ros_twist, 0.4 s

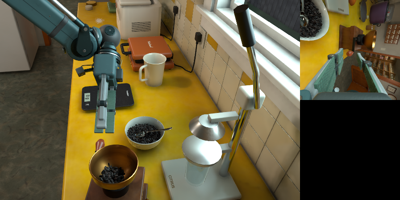R 707 -66 155, -14 -83 -55, -9 -54 84, 51. Camera 721 -634 682, 17 77 -61, 98 -20 3

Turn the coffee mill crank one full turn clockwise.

twist: {linear: {x: -0.018, y: -0.079, z: -0.053}, angular: {x: -0.01, y: 0.00, z: -0.11}}
gripper: {position: 0.051}
